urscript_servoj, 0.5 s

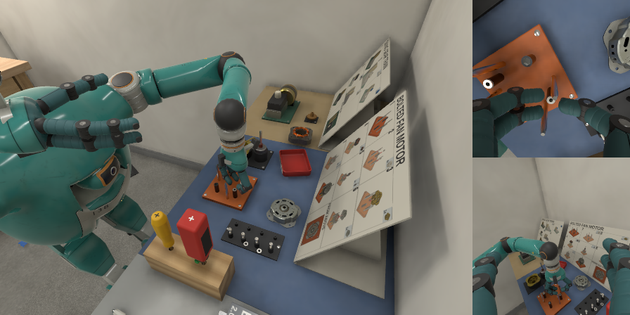R joints 91 77 -1 142 83 -55 144, 386 -55 1213, 53 84 -9, 83 -54 -16, 126, tips 0 -75 146, 12 74 147, -12 74 147. L joints 111 66 -69 113 -84 92 39, 476 149 855, 0 0 -100, 84 -55 0, 16, tips 0 17 130, 12 -16 130, -12 -16 131. Torso joints 349. Base. Camera 697 -286 1387, -33 68 -66, 92 39 -6
servoj([1.5872, 1.3492, -0.0165, 2.4817, 1.4572, -0.9556, 2.5181]) # right
rq_move(0) # right
set_thumb([0.000, -0.075, 0.146]) # right
set_index([0.012, 0.074, 0.147]) # right
set_middle([-0.012, 0.074, 0.147]) # right
servoj([1.9373, 1.1568, -1.2046, 1.9650, -1.4593, 1.6029, 0.6734]) # left
rq_move(223) # left
set_thumb([0.000, 0.017, 0.130]) # left
set_index([0.012, -0.016, 0.130]) # left
set_middle([-0.012, -0.016, 0.131]) # left
set_torso([0.349])
set_base([0.000, 0.000, 0.0000])

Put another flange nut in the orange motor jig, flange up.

servoj([1.5843, 1.3493, -0.0156, 2.4833, 1.4561, -0.9549, 2.5187]) # right
servoj([2.0450, 1.0283, -1.2333, 1.7810, -1.4181, 1.6463, 1.0664]) # left
rq_move(224) # left
set_base([0.000, 0.000, -0.0001])
